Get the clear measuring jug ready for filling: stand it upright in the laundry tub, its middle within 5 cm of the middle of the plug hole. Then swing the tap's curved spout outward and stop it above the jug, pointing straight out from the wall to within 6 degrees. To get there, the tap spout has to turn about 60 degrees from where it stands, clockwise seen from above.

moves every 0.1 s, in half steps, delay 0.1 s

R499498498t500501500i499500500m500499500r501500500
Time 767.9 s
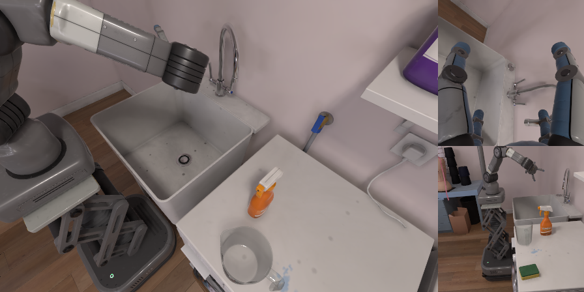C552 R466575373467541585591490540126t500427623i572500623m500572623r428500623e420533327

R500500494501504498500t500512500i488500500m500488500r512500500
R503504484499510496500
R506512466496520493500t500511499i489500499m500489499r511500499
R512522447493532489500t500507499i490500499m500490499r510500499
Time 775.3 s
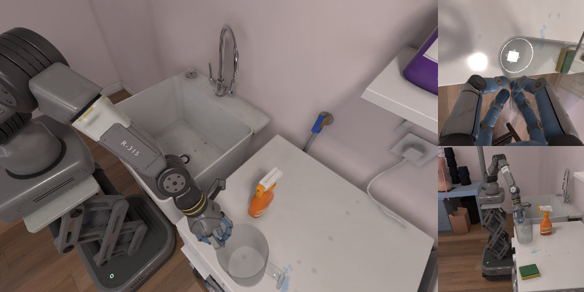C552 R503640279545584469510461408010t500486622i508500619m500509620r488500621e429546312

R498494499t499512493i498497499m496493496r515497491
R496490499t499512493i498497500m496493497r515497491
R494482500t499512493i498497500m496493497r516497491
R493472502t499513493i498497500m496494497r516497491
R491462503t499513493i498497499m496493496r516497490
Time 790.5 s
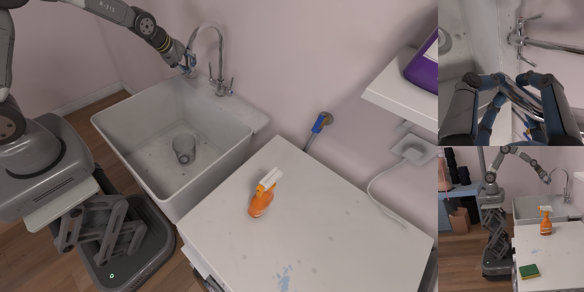C552 R472608420545579542589456487023t500480622i518500622m500517621r482500621e404529356

R494498506500498500500i492501496r509501497
R498498501i493501496m500493497r508501497
Ri493501496r509501497
Ri493501496r509501496
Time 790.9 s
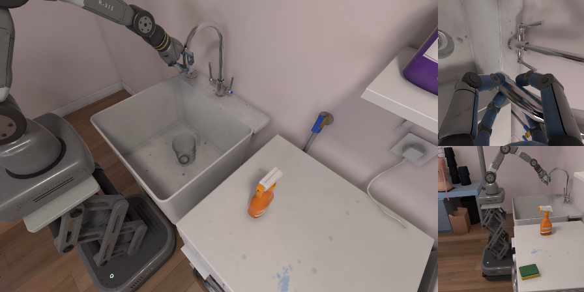C552 R471608422544579542589457488024t500480622i518500621m500517621r482500621e403529357

Rt500504498i494501497m500495497r507501497
Rt500501499i498500499m500498499r502500499
Rt500499500i501500500m500501500r499500500
Rt500497500i503500500m500503500r497500500
Rt500495500i505500500m500505500r495500500
Rt500487500i513500501m500515501r487500501
Rt500490501m500513502r487500502
Rm500511502
Ri505500501r495500501
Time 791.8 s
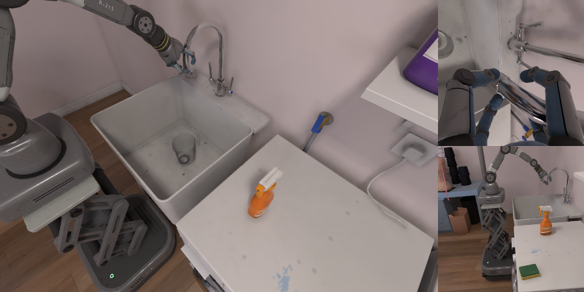C552 R471608422544579543589457488048t500468623i529500622m500529622r470500623e403529357

hold
Rt500494500i507500501m500507500r494500500
R492496491t500482500i519500500m500518500r482500500
R482494482t500481500i520500500m500520500r481500500
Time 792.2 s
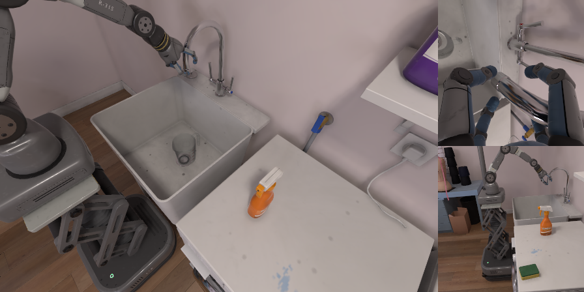C552 R470608422544579543589457488062t500462623i537500623m500537623r462500623e403529356

R467490465499500502500
R454486453497500503500
R442484443
R438482437497500503500
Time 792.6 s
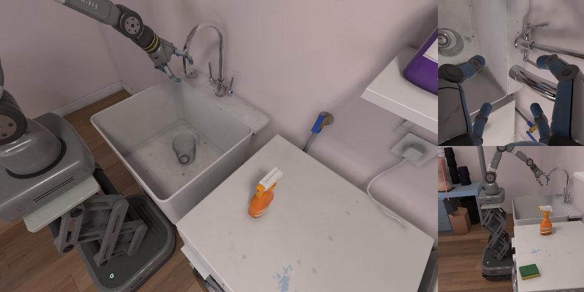C552 R462606414543580542590457489091t500448623i552500623m500552623r448500623e398524351

R441484440r499500500
R449486447497500503500
R464490462
R478494477
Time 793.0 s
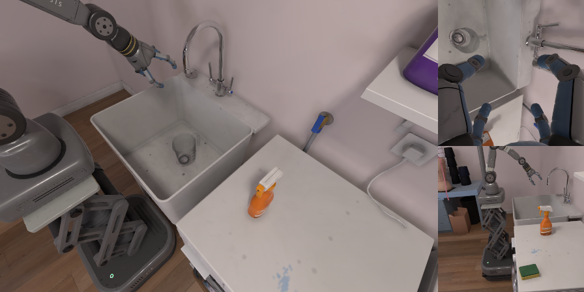C552 R450603402542581541590459489092t500447623i553500623m500553623r448500623e387519341

R491496489
R497498495499500502500
hold
hold
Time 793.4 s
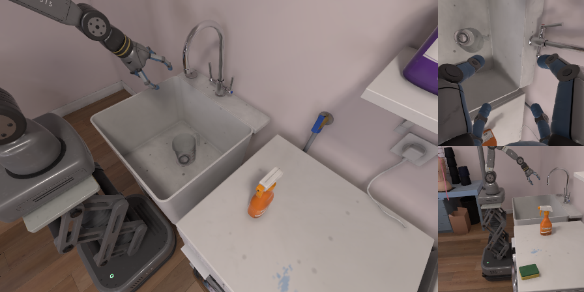C552 R448603400541582540591459490092t500447623i553500623m500553623r448500623e384518338

hold
hold
hold
hold
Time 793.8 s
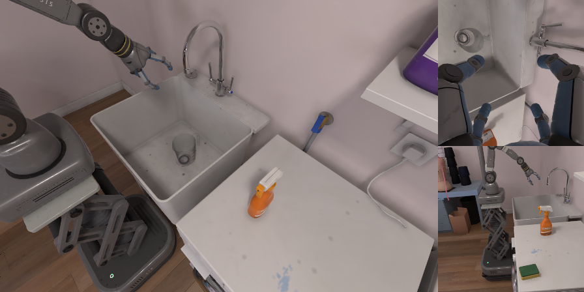C552 R448603400541582540591459489092t500447623i553500623m500553623r448500623e384518338

hold
hold
hold
hold
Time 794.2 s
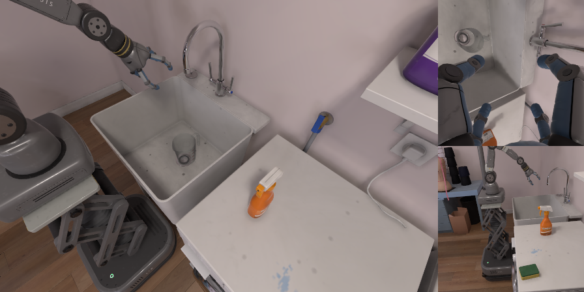C552 R448603400541582540591459489092t500447623i553500623m500553623r448500623e384518338

done
